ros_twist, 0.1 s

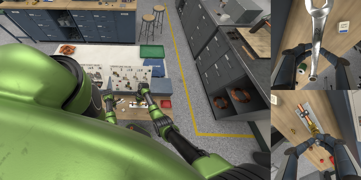R 391 147 922, 8 0 -100, 100 2 8, 4, tips 0 -11 144, 12 9 145, -12 12 146. L 240 371 874, 8 13 -99, -58 -80 -16, 17, tips 0 17 145, 12 -17 146, -12 -16 146. Base. Head 29 63. Camera 88 32 1817, 40 21 -89, 48 -88 0

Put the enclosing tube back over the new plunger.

right_twist: {linear: {x: 0.004, y: 0.001, z: -0.025}, angular: {x: -0.03, y: 0.07, z: -0.01}}
right_gripper: {position: 0.000}
right_thumb: {thumb_x: 0.000, thumb_y: 0.000, thumb_z: 0.000}
right_index: {index_x: 0.000, index_y: 0.000, index_z: 0.000}
right_middle: {middle_x: 0.000, middle_y: 0.000, middle_z: 0.000}
left_twist: {linear: {x: 0.000, y: 0.000, z: 0.000}, angular: {x: 0.00, y: 0.00, z: 0.00}}
left_gripper: {position: 0.002}
left_thumb: {thumb_x: 0.000, thumb_y: 0.000, thumb_z: 0.000}
left_index: {index_x: 0.000, index_y: 0.000, index_z: 0.000}
left_middle: {middle_x: 0.000, middle_y: 0.000, middle_z: 0.000}
cmd_vel: {linear: {x: 0.000, y: 0.000}, angular: {z: 0.00}}
head: {pan: 0.00, tilt: 0.00}
